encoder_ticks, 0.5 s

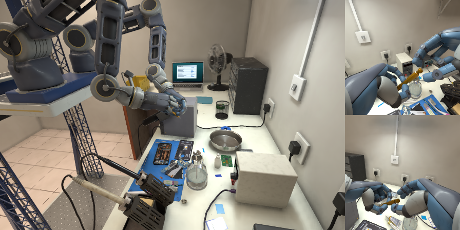R joints -9 58 -30 126 -46 -79 71, 681 -124 281, 22 67 -71, 98 -15 16, 24, tips 13 21 105, 20 58 105, 5 58 105, -9 34 55. L joints 24 72 43 115 -12 -34 7, 696 -90 231, 0 -70 -71, -100 0 0, 0, tips 14 -30 90, 18 -46 91, 6 -38 52, -9 -36 47. Torso joints 723. Camera 813 -630 516, -21 87 -45, 98 20 -6
1949,2704,1705,3487,1528,1144,2853,24,13,21,105,20,58,105,5,58,105,-9,34,55,2323,2870,2543,3362,1911,1663,2129,0,14,-30,90,18,-46,91,6,-38,52,-9,-36,47,723

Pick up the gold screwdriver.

1935,2729,1725,3476,1564,1147,2843,24,13,21,105,20,58,105,5,58,105,-9,34,55,2323,2870,2542,3362,1910,1663,2129,0,17,-37,87,18,-39,86,6,-38,53,-9,-36,47,724
